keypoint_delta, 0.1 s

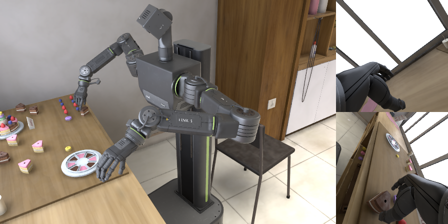R -544 772 1468, -21 98 2, -10 0 -100, 39, tips 13 4 105, 13 74 106, 5 36 62, -9 34 56, -18 33 50. L -201 571 645, -28 93 -25, 69 37 63, 60, tips 13 -3 105, 17 -76 105, 4 -75 105, -10 -76 102, -23 -77 91. Base. Camera 1642, -2 50 87, 100 5 0

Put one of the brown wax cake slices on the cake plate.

R501516500496499497500499506t500504500i500495500m500500500r500500500l500500500 L500500500t500500500i500500500m500500500r500500500l500501500 B500500500
